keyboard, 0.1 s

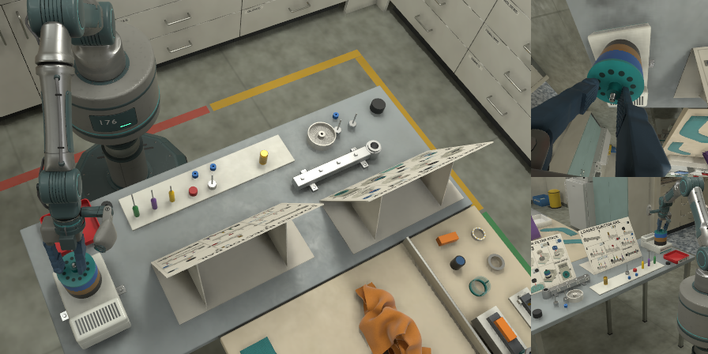R -337 1276 465, 3 92 -39, 100 0 7, 34. Base. Camera 1444, 8 86 50, 100 -9 0

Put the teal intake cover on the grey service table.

> x34
